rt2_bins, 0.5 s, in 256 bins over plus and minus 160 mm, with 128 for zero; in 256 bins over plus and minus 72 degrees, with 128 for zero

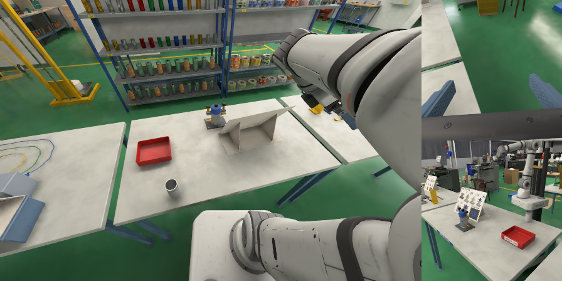R 320 -211 1366, -13 -79 -60, -99 10 8, 110. Base. Head 0 49. Camera 4 149 1604, 66 0 -75, 0 -100 0

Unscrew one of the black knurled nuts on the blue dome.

0 129 130 128 128 128 128 0 175 129 138 128 128
